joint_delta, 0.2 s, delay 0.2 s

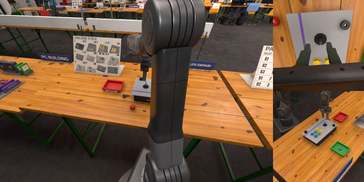R joints -40 27 78 0 75 -68, 473 262 144, 0 0 -100, 95 31 0, 36. Torso joints 380. Base. Camera -94 38 569, 67 33 -67, 45 -90 0

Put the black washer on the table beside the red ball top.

R513511513497477488500 B500500500
